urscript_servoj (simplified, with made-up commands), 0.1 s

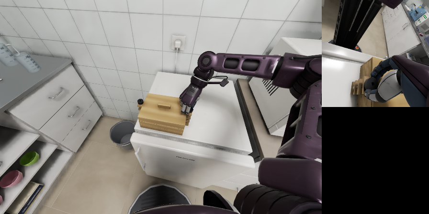R joints 109 54 -117 100 128 -75 -90, 424 -195 114, 9 -12 -99, -58 80 -15, 28, tips 13 18 105, 20 60 105, 6 59 105, -8 34 56, -18 33 50. Torso joints 646. Base. Camera 127 -16 513, 63 -11 -77, -17 -99 0
servoj([1.8987, 0.9381, -2.0373, 1.7513, 2.2357, -1.3064, -1.5742])
rq_move(165)
set_thumb([0.013, 0.018, 0.105])
set_index([0.020, 0.060, 0.105])
set_middle([0.006, 0.059, 0.105])
set_ring([-0.008, 0.034, 0.056])
set_little([-0.018, 0.033, 0.050])
set_torso([0.646])
set_base([0.000, 0.000, 0.0000])

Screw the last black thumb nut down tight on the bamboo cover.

servoj([1.9527, 0.8736, -2.1340, 1.7171, 2.2827, -1.3492, -1.7746])
rq_move(171)
set_thumb([0.013, 0.016, 0.104])
set_index([0.020, 0.056, 0.105])
set_middle([0.006, 0.054, 0.105])
set_ring([-0.009, 0.034, 0.055])
set_little([-0.017, 0.032, 0.050])
set_base([0.000, 0.000, 0.0001])
